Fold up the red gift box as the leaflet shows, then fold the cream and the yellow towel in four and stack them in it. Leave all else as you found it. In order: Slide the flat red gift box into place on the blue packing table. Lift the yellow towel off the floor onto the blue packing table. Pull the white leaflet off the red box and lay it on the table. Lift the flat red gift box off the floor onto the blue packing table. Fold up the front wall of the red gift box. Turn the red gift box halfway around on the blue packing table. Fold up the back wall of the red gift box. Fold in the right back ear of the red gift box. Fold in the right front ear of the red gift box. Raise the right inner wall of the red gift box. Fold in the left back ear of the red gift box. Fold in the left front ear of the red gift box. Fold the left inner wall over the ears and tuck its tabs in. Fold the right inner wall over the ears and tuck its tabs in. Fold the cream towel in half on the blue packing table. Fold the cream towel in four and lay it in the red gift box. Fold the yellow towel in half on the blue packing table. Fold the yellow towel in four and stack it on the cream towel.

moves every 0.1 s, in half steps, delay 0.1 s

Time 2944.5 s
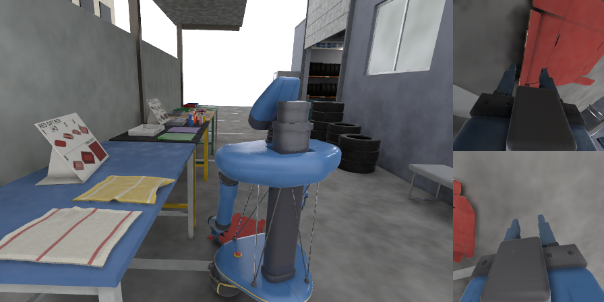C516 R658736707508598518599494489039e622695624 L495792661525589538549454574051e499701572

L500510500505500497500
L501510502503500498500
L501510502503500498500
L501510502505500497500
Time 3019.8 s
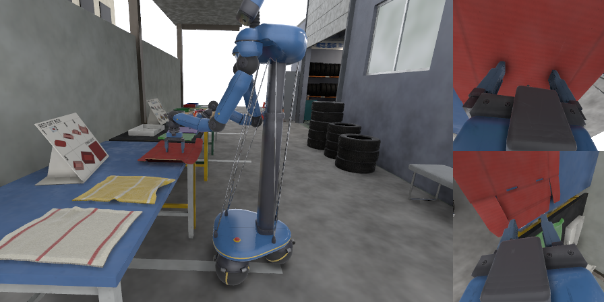C516 R442582676437578501422437501050e554558683 L416609630500600500600500498094e486554592

R522520493
R508538497
R498548501500500500500
R498550504
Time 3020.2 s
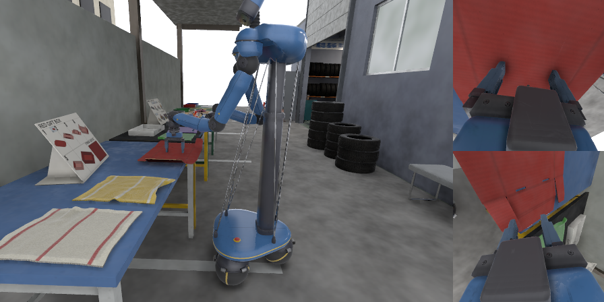C516 R445588675436577501423436501050e560556685 L416609630500600500600500498094e486554592

R497548507
R496548509
R496546517
R496544519
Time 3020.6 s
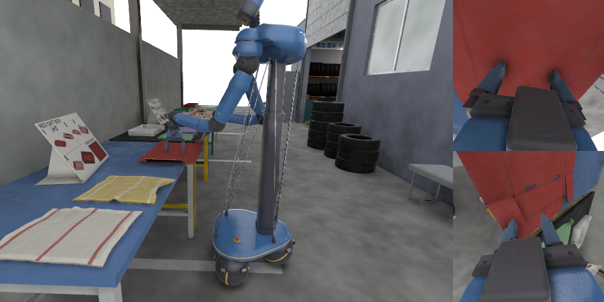C516 R445598677436577501423436501050e562555683 L416609630500600500600500498094e486554592

R497538518
R498532515
R499524513
R496516509
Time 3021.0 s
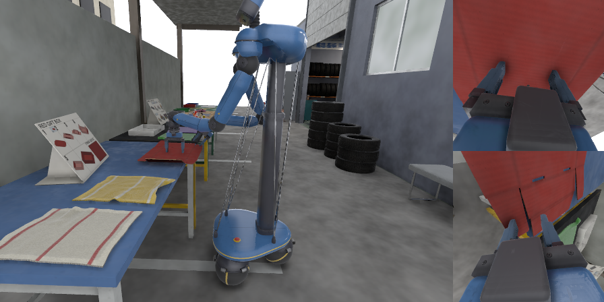C516 R445605680436577501423436501050e562555679 L416609630500600500600500498094e486554592

R496510505
hold
hold
hold
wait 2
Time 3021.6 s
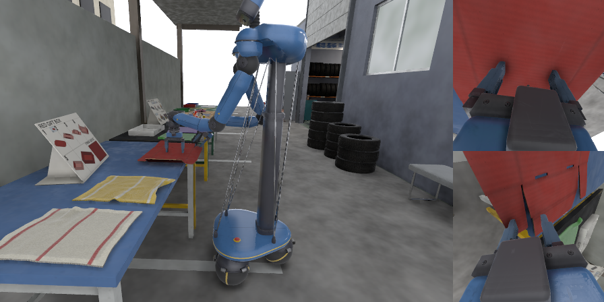C516 R445606681436577501423436501050e562555679 L416609630500600500600500498094e486554592

hold
R493504500
hold
hold
hold
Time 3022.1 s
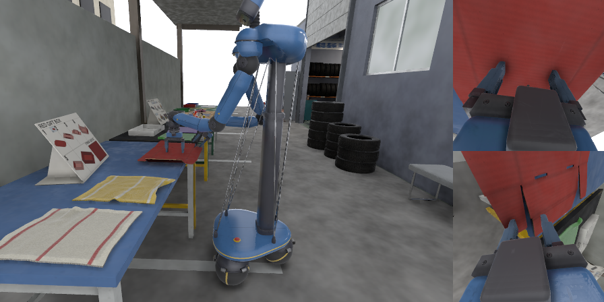C516 R445607681436577501423436501050e562555679 L416609630500600500600500498094e486554592

R502500499
R511498498
R518496495
R525494494
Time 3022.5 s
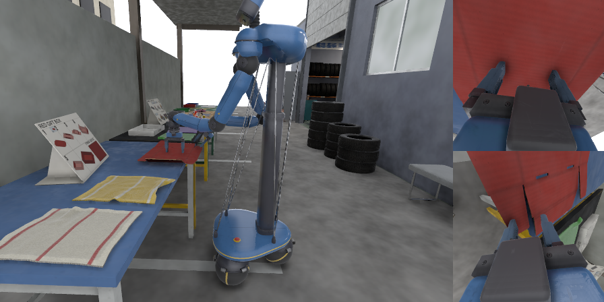C516 R448606680436577501423436501050e564554679 L416609630500600500600500498094e486554592

R533492493
R537490491500498500500
R537492484
R529494475
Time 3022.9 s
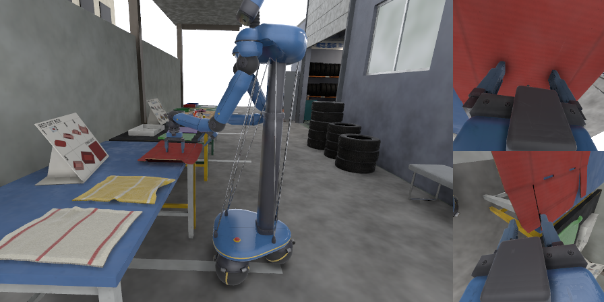C516 R456603678436577501423436501050e573549683 L416609630500600500600500498094e486554592

R515498464
R503504456
R496506453
R495504451
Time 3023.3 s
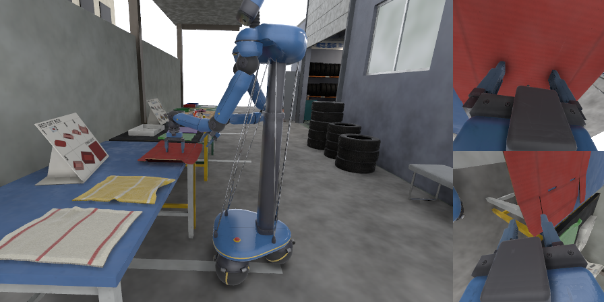C516 R459603669436577501423436500050e569548701 L416609630500600500600500498094e486554592

R497504450
R498508452
R494514454
R493518455
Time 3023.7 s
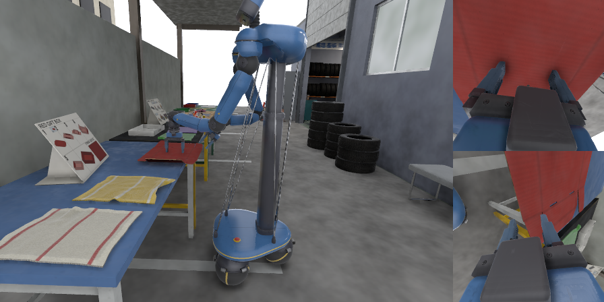C516 R459605658436576501424436501050e556552710 L416609630500600500600500498094e486554592

R491520456
R489520460
R480516472
R473510487
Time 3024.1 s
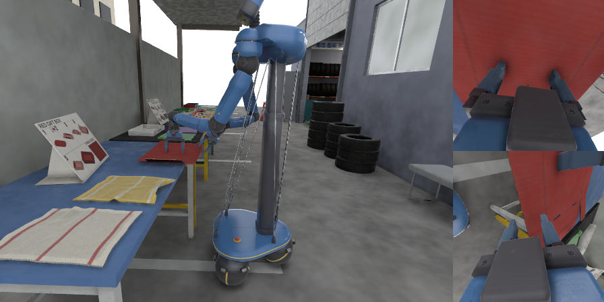C516 R456609650436577501423436501050e547556708 L416609630500600500600500498094e486554592

R473506495
R478502499
hold
hold
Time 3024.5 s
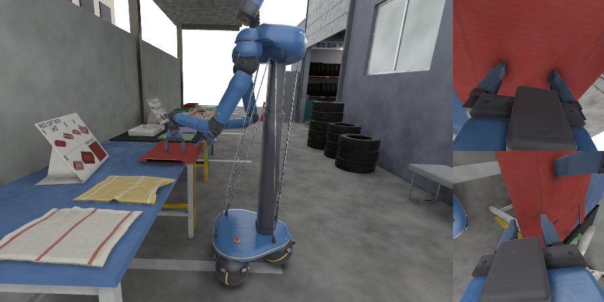C516 R453609649436577501423436501050e547557705 L416609630500600500600500498094e486554592

hold
R496502500
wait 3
R489500502
R482496502
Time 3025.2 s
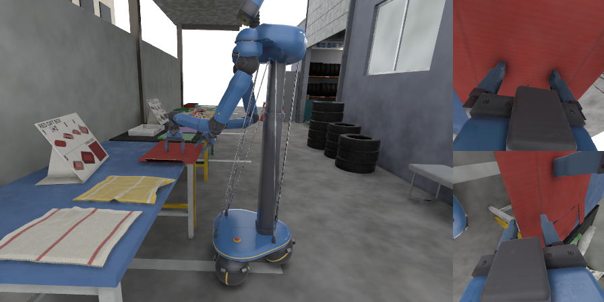C516 R452609650436577500423436501050e547557704 L416609630500600500600500498094e486554592

R485490502500502500500
R488482500
R489478498
R487478499
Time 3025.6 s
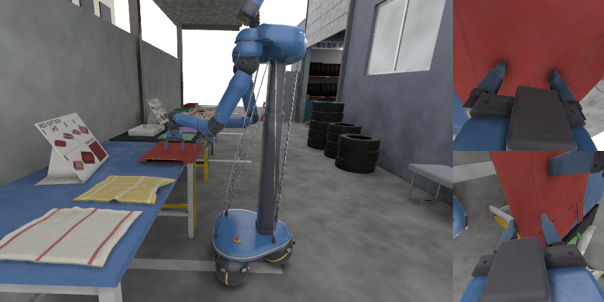C516 R451606650436577501423436501051e547558703 L416609630500600500600500499094e486554592

R485478498
R483480499
R482480497
R479480497
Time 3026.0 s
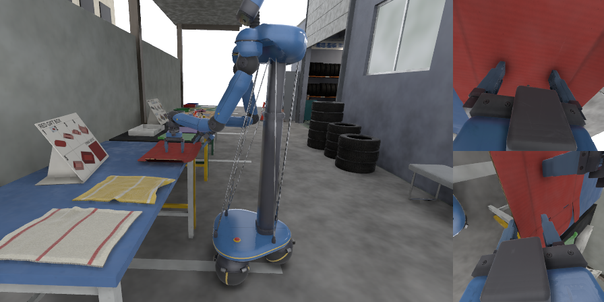C516 R450602650437577501423437501052e547558702 L416609630500600500600500499094e486554592

R477480498 L506526498
R476480496 L506526498
R475480497
R473482498
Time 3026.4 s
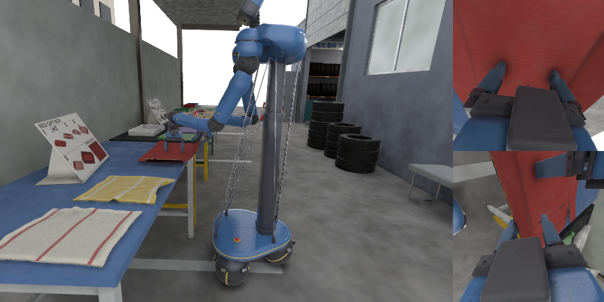C516 R447598650437577501423437501051e546559700 L416609630500600500600500499094e486554592

R476486499
R477490498
R478492499
R478492499
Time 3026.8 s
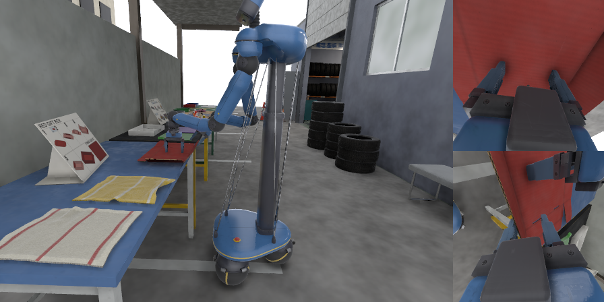C516 R444596650436577501423436501051e544560697 L416609630500600500600500499094e486554592

R478492499
R476494499
R476496499
R476498499
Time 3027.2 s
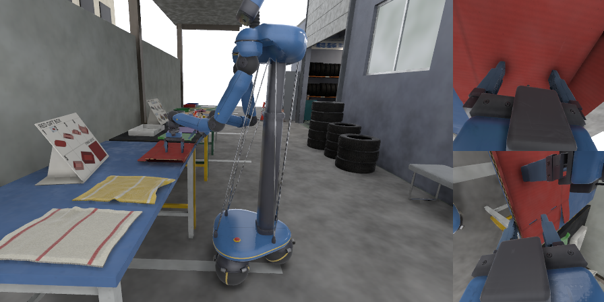C516 R441595650437577501423437501051e543561695 L416609630500600500600500499094e486554592

R476498499
R477500501
R477502501
R477502501
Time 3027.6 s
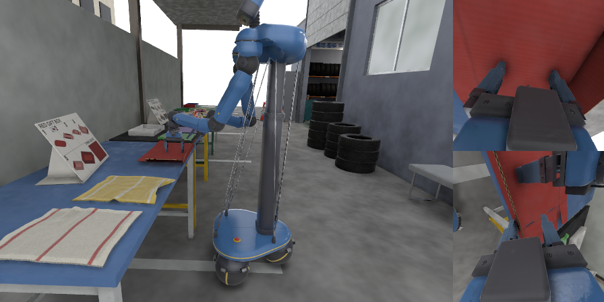C516 R438594650436577501423436501050e541561693 L416609630500600500600500499094e486554592

R477504501
R479504501
R486504500
hold
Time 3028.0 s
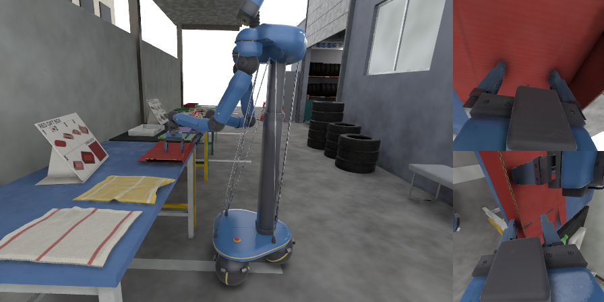C516 R436594650436577501423436501050e540562691 L416609630500600500600500499094e486554592

hold
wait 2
R486506500
R481508500
R481508500
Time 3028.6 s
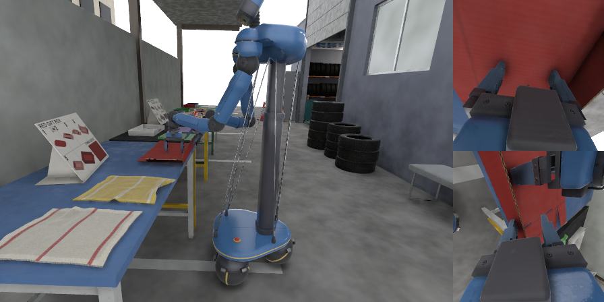C516 R435595650436577501423436501050e539562691 L416609630500600500600500499094e486554592

R481508500
hold
hold
hold
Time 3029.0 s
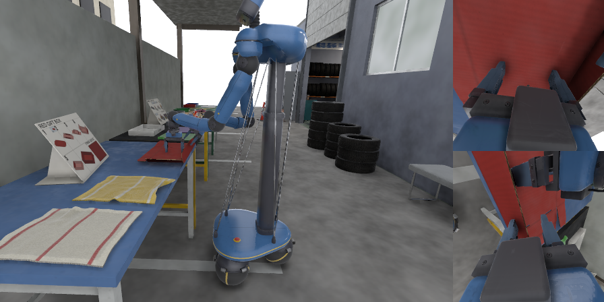C516 R433595650436577501423436501050e538562690 L416609630500600500600500499094e486554592

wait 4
R503500501
R514496500
R517496501
R516496499
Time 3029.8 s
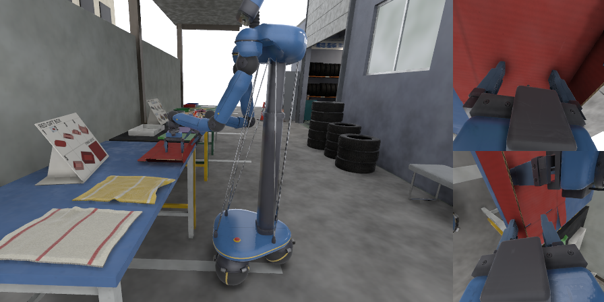C516 R436595650436577501423436501050e540562692 L416609630500600500600500499094e486554592

R516500499
R514500500
R514502500
R513504499
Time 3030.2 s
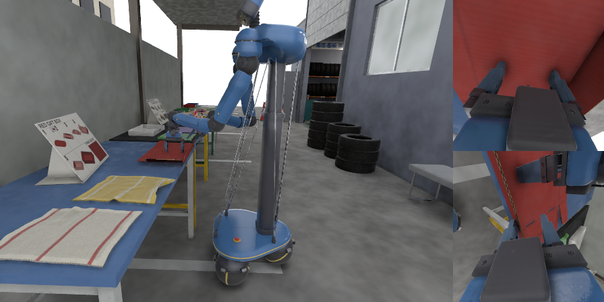C516 R440595650436577501423436501050e542561694 L416609630500600500600500499094e486554592

R506504498
hold
hold
hold
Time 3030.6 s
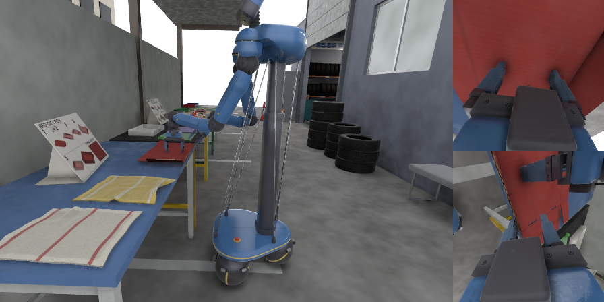C516 R442595650436576501424436501050e544560696 L416609630500600500600500499094e486554592

hold
R504506502500496500500
R509512504
R512514504499498498500
R514516500499498498500
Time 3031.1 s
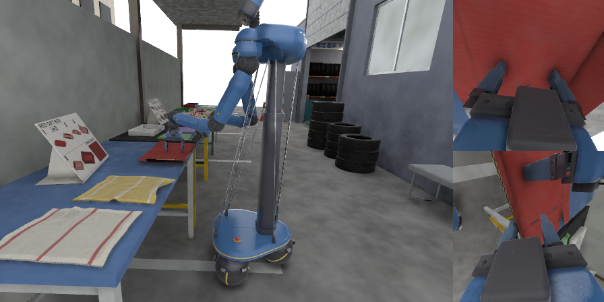C516 R444596650436576500424436500050e546559698 L416609630500600500600500499094e486554592

R514518500
R513518501
R507512500
hold
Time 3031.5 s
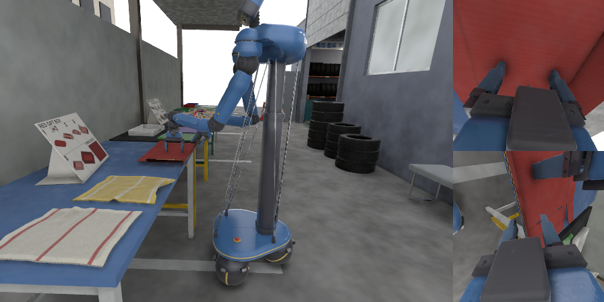C516 R447600651436577499423436499050e547558700 L416609630500600500600500499094e486554592

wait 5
L506524498501502497460
L506524498501502497460
L506524498499502498460
hold
hold
L504522500502502499468
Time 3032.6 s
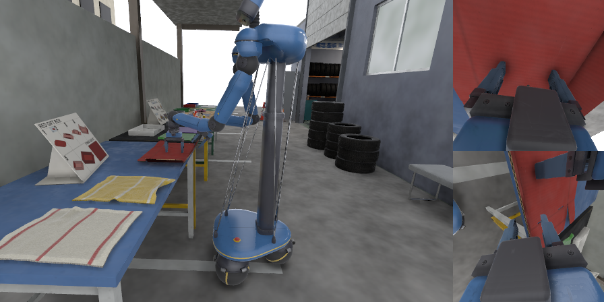C516 R447600650436577499423436499050e547558700 L416609630500600500600500499077e486554592

L503522498
hold
hold
hold
L501524497
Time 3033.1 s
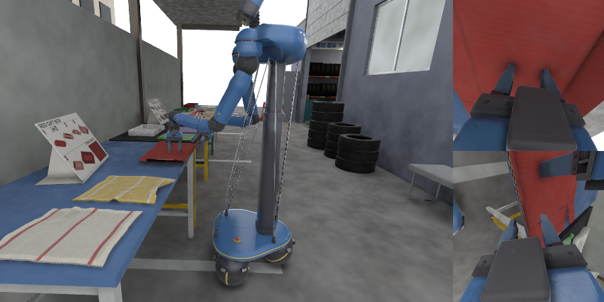C516 R448600651436577499423436499050e548558700 L416609630500600500600500498055e486554592

hold
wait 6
R483490503
R472480508
R472480508502500499500
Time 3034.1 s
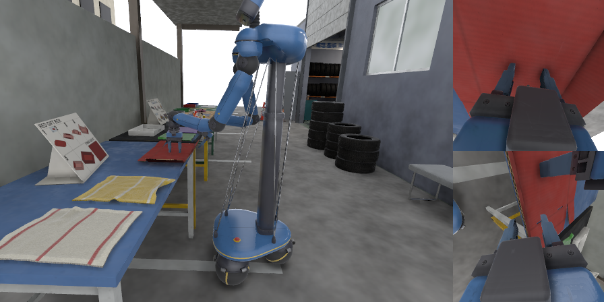C516 R446598651436577499423436500050e547559698 L416609630500600501600500498055e486554592

R477486508
R478490509
R476494511
R475496509
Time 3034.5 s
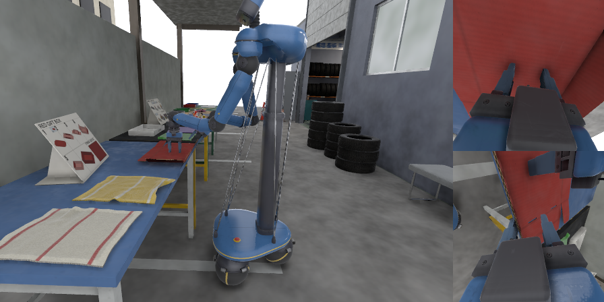C516 R441595653436577499423436499050e546560694 L416609630500600501600500498055e486554592

R474498507
R473500503501500502500
R472502501
R472504501
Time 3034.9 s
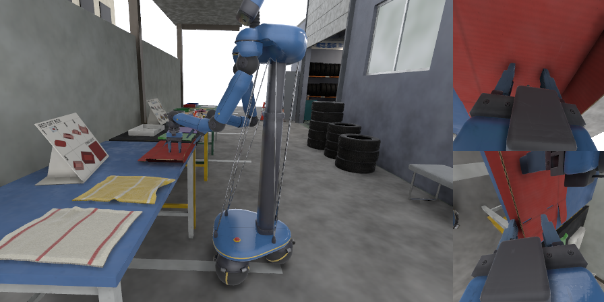C516 R437594654436577500423436499050e543561691 L416609630500600501600500498055e486554592

R474508500
R476510499
R476512499
R478514499
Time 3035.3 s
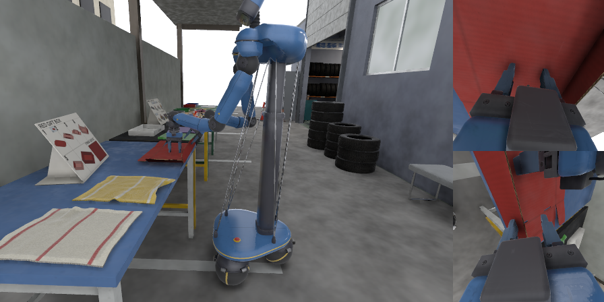C516 R433595654436577500423436499050e540562689 L416609630500600501600500498055e486554592

R478514499
R481518500
R483520499
hold
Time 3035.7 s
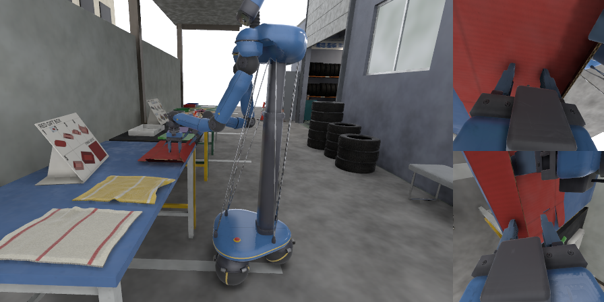C516 R430597654436577500423436499049e539563688 L416609630500600501600500498055e486554592

hold
hold
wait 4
R496512500
R494516499499502498500
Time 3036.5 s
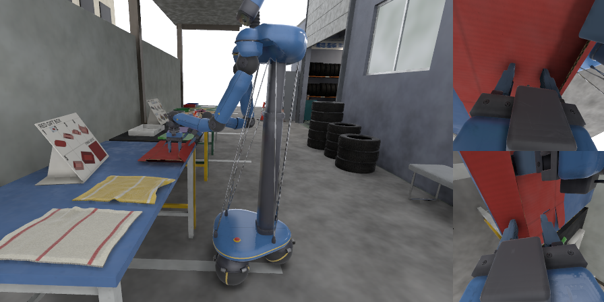C516 R429598654435576500424435499049e538563688 L416609630500600501600500498055e486554592

R494520499
R494522499
R492526498
R492528498
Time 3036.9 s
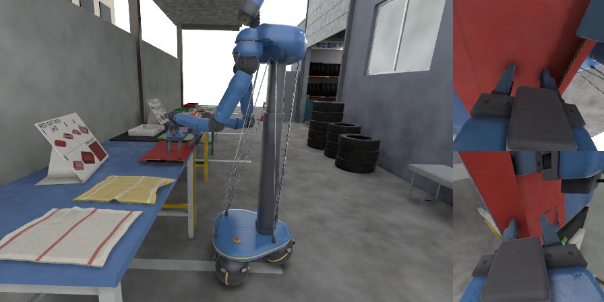C516 R429599654435576500424435500048e538563687 L416609630500600501600500498055e486554592

R496502500
R499502498
L501524497
hold
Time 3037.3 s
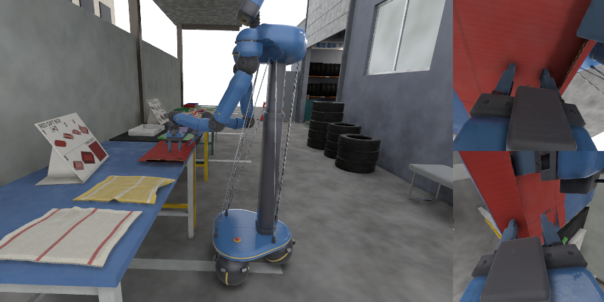C516 R429598654436577500423436500049e538563687 L417609630500600501600500498054e486554592

hold
R494508499
R499508498 L501526497
R510502496500502500500
R519496497
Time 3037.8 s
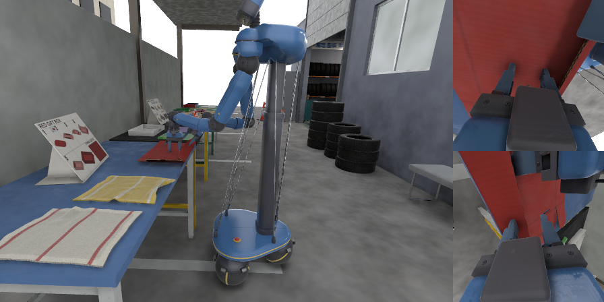C516 R430598654436577500423436500049e539562688 L417609630500600501600500498054e486554592

R521494499
R516496499
R513498499
R514498500
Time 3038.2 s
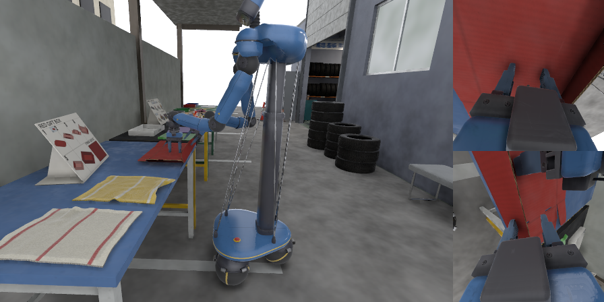C516 R435596654436577501423436500050e542561691 L417609630500600501600500498054e486554592

R516498499
R516500499 L501524497
R516504499
R516506499
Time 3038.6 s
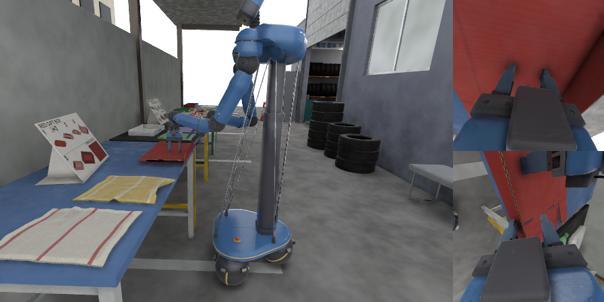C516 R439595654436577501423436501050e545560694 L417609630500600501600500498054e486554592

R516508499
R514508500
R513510501
R510510501
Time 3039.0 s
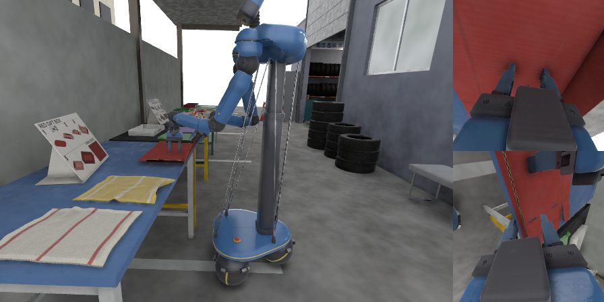C516 R443596654436577501423436500050e547559697 L417609630500600501600500498054e486554592

R504508500
hold
R497502499
hold
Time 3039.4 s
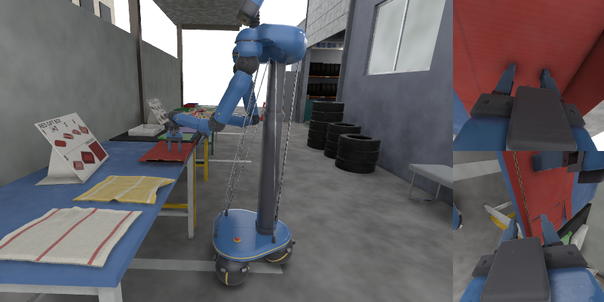C516 R445597654436577501423436500050e548559698 L416609630500600501600500498054e486554592

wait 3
R496502498499500498500 L501514497500500500500
R495502496500500496500 L501500497499500503500
R497502495500500493500 L499480498500500504500
R499500491500500493500 L497458499501500509500
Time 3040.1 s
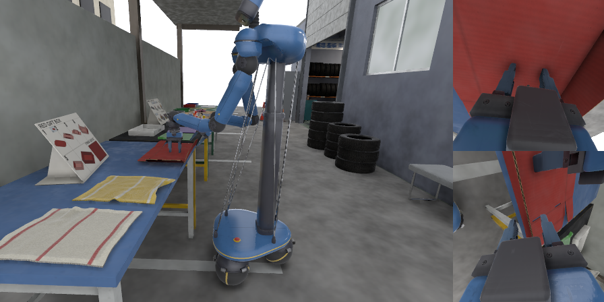C516 R444598653438579500421438501050e547559697 L416607630498600500600502498052e487555592

R502500489501500490500 L500438496500500512500
R502502489501500487500 L501430490499500513500
R501502490500500488500 L504442469499500513500
R500504488499500487500 L509460447500500514500
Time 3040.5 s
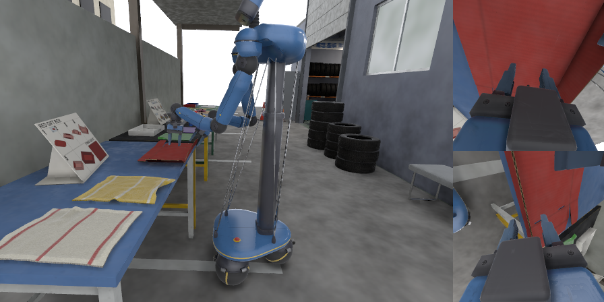C516 R444598651445583501417445501050e543561694 L417594627489599500599511498052e491556590

R501504487500500486500 L512476433500500514500
R503502486500500486500 L515484427500498514500
R501502487500500488500 L515484427500498514500
R500502488500500488500 L516484428500500512500
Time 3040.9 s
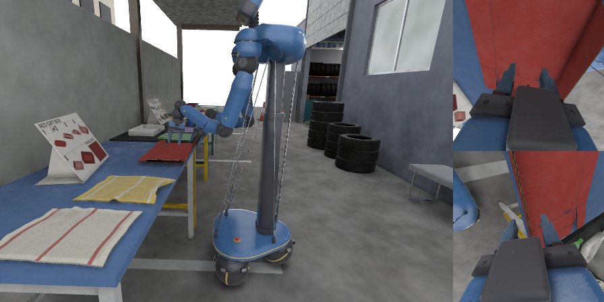C516 R445599648453588500412453501050e538562690 L419589611478597500597522499052e501561582

R501502490500500486500 L514486429500500512500
R501502490500500486500 L514486429499498513500
R500502488500500488500 L516488428499498513500
R501500487500500488500 L518492427499500513500
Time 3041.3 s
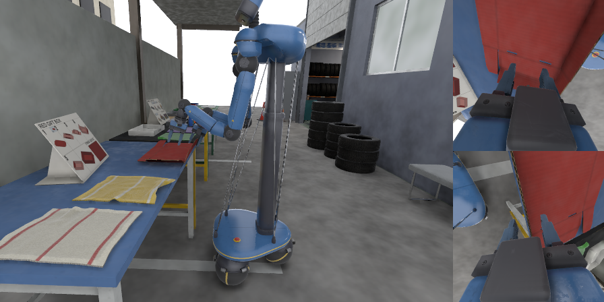C516 R445599645462593500407462501050e532564687 L423586595468595500595532500052e511564575

R502500489501500487500 L521498428499500510500
R501500487500500486500 L522502429499498510500
R501502487499500487500 L522504429499498510500
R501502490500500488500 L523506428500500507500
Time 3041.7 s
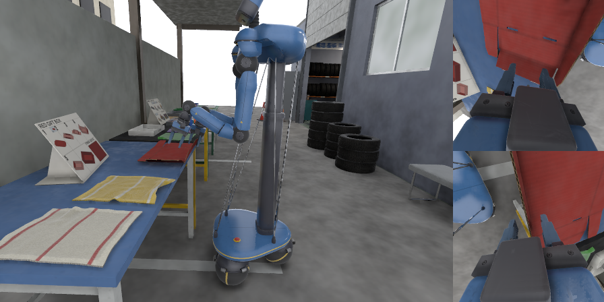C516 R445599643472596500404472501050e527564683 L427586579461592500592539500052e523565572

R501500490500498488500 L522506427500500507500
R501500487500498486500 L521504428499500510500
R501500487500500486500 L523504428499500510500
R500500488500500488500 L523504431498500508500
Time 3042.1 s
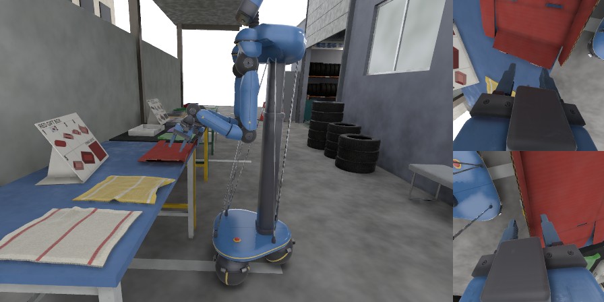C516 R445599640482598500402482500050e521565680 L432587563455589501589545500052e532564573

R501500490500500488500 L518504439499500506500
R502500492501500490500 L516504450499500506500
R500500496500500493500 L511504462
R501500497 L507500474499498503500
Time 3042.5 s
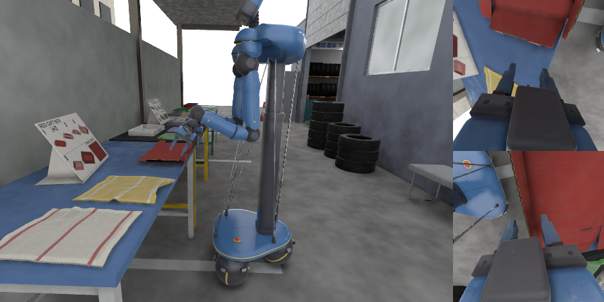C516 R445599638489599500401489500050e517564677 L436587552451587500587549500052e535564576

R501500497 L506500487
L502500496
hold
hold
hold
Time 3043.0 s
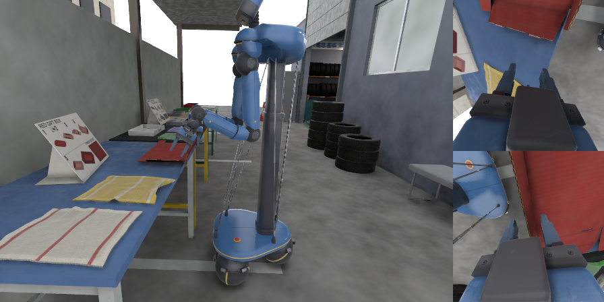C516 R445599638489599500401489500050e517564677 L436587550451587500587549500052e536564576

hold
R503498501
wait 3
R500500500500500500460
R500500500500500500460
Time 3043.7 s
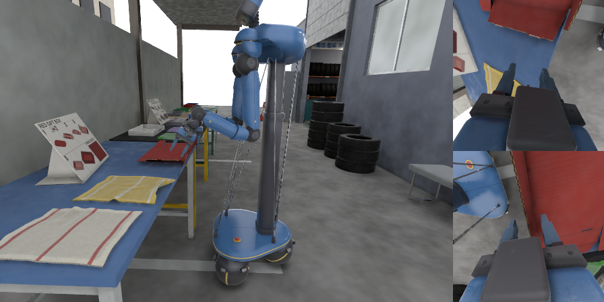C516 R446599638489599500401489500050e517564677 L436587550451587500587549500052e536564576

R502500499500500500460
R502500499500500500460
hold
hold
